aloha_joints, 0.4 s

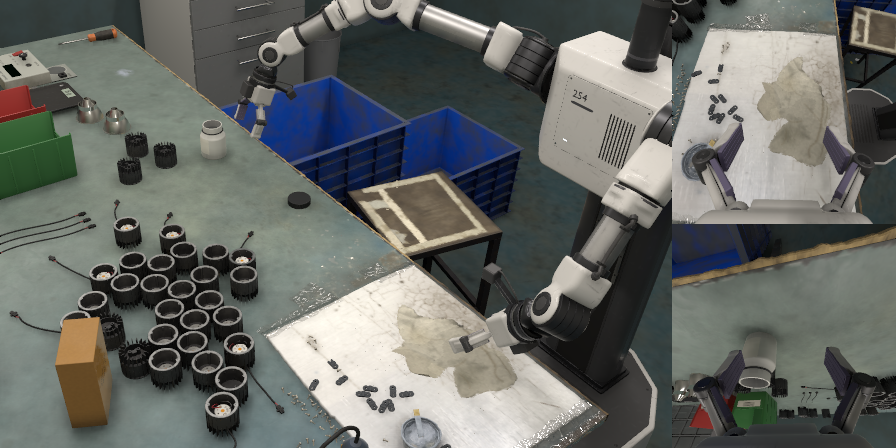R joints 124 62 55 -21 -39 -38, 523 -777 90, 35 -7 -93, 15 99 -1, 96. L joints 121 6 85 51 -53 47, 617 148 139, 0 -67 -74, -100 0 0, 96. Torso joints 619. Camera 1404 721 1060, -50 -63 -59, -80 60 4
[2.116, 0.108, 1.487, 0.891, -0.931, 0.819, 1.00, 2.164, 1.090, 0.965, -0.373, -0.686, -0.666, 1.00, 0.619]

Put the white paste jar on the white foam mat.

[2.115, 0.108, 1.486, 0.892, -0.930, 0.820, 1.00, 2.281, 1.157, 1.018, -0.481, -0.480, -0.468, 1.00, 0.619]
